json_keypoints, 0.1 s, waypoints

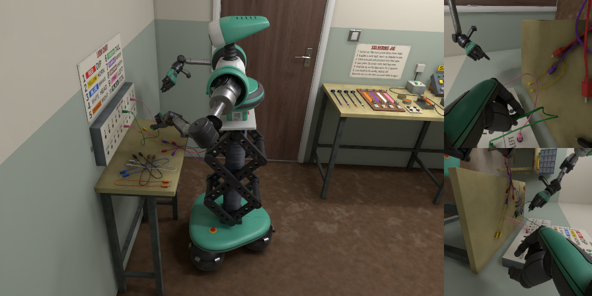R 431 -317 980, 71 25 -66, -34 94 -1, 10, tips 15 29 124, 15 65 126, 6 44 74, -10 40 66, -22 39 60. L 404 89 926, 78 -13 -61, 17 98 1, 0, tips -3 -44 121, 17 -47 124, 7 -45 62, -10 -43 56, -22 -42 51. Base. Camera 35 1625 1768, 1 -85 -52, -100 -3 4
{"right": {"points": [345.1, -347.2, 1058.8, 435.6, -331.4, 980.1, 425.5, -303.2, 979.9], "thumb": [14.7, 29.2, 124.3], "index": [15.3, 64.5, 125.6], "middle": [6.4, 43.7, 74.5], "ring": [-10.1, 40.2, 66.0], "little": [-21.6, 39.4, 59.7]}, "left": {"points": [310.3, 104.3, 999.1, 406.1, 98.5, 926.5, 402.7, 78.8, 926.3], "thumb": [-3.0, -44.5, 120.8], "index": [17.4, -47.5, 123.6], "middle": [6.8, -45.3, 62.5], "ring": [-10.4, -42.8, 55.8], "little": [-22.0, -42.0, 50.6]}, "base": [0.0, 0.0, 0.000]}

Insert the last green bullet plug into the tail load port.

{"right": {"points": [344.6, -346.7, 1058.6, 435.3, -331.6, 980.1, 425.5, -303.4, 979.9], "thumb": [14.6, 29.3, 124.3], "index": [14.6, 64.3, 125.5], "middle": [6.3, 43.5, 74.2], "ring": [-10.2, 40.2, 65.3], "little": [-21.4, 39.4, 59.8]}, "left": {"points": [292.9, 80.6, 991.6, 385.6, 62.7, 916.8, 379.5, 43.1, 916.7], "thumb": [16.5, -65.5, 114.3], "index": [20.5, -32.4, 116.1], "middle": [6.8, -45.1, 62.4], "ring": [-10.6, -43.1, 55.6], "little": [-21.5, -41.8, 50.9]}}
